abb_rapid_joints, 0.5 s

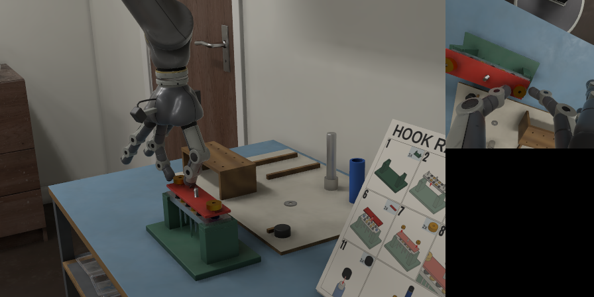R joints 14 25 0 122 -10 38 -128, 492 -105 126, 0 0 -100, -25 97 0, 35, tips 0 -30 176, 30 124 157, 0 28 178, -30 125 157. Torso joints 772. Base. Camera -24 -1138 540, 49 82 -31, 85 -53 -5
MoveAbsJ [13.8,24.9,0.1,122.3,-9.7,38.1,-128.4], vmax, fine, tool0;
g_MoveTo 34.8;
Set_thumb [0.0,-30.0,176.1];
Set_index [30.3,124.3,156.9];
Set_middle [0.0,28.1,178.2];
Set_ring [-30.3,124.8,156.9];
Set_torso [772.5];
Set_base [0.0,0.0,0.0];

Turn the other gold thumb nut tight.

MoveAbsJ [13.8,25.0,0.1,122.4,-9.6,37.9,-128.0], vmax, fine, tool0;
g_MoveTo 23.5;
Set_thumb [0.0,-24.0,176.1];
Set_index [30.3,124.1,156.9];
Set_middle [0.0,23.1,178.2];
Set_ring [-30.3,124.5,157.6];
Set_base [0.0,-0.1,0.0];
